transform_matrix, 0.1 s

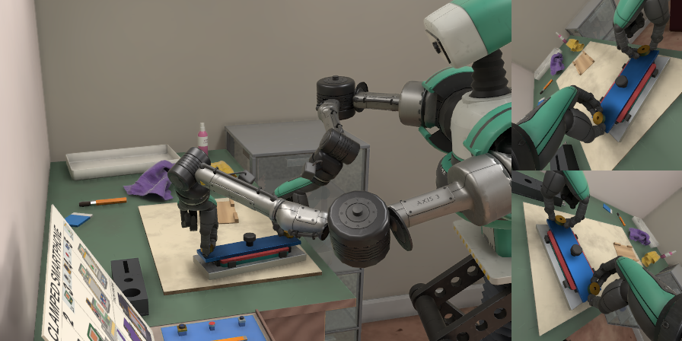R 436 -70 63, -1 0 -100, 87 -48 -1, 20, tips 14 28 124, 23 63 125, 6 63 125, -10 42 56, -22 42 51. L 603 15 63, -1 0 -100, 0 100 0, 20, tips 14 -29 124, 23 -64 125, 6 -64 125, -10 -42 56, -22 -42 51. Base. Camera 467 1239 599, 3 -96 -29, -100 -3 0
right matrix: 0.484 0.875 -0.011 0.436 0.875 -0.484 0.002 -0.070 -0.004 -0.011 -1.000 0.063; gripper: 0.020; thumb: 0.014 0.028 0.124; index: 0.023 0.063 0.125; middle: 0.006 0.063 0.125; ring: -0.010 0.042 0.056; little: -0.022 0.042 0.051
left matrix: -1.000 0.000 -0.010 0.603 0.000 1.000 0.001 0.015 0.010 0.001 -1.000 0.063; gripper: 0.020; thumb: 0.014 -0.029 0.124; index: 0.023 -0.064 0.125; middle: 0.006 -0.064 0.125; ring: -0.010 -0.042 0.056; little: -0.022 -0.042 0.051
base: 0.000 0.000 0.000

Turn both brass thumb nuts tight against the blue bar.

right matrix: 0.533 0.846 -0.019 0.436 0.846 -0.533 -0.010 -0.070 -0.018 -0.011 -1.000 0.064; gripper: 0.022; thumb: 0.015 0.027 0.124; index: 0.023 0.066 0.125; middle: 0.006 0.064 0.125; ring: -0.010 0.041 0.056; little: -0.021 0.042 0.051
left matrix: -0.999 0.051 -0.014 0.602 0.051 0.999 0.000 0.015 0.014 -0.001 -1.000 0.063; gripper: 0.022; thumb: 0.014 -0.028 0.124; index: 0.024 -0.065 0.125; middle: 0.006 -0.065 0.125; little: -0.021 -0.041 0.051
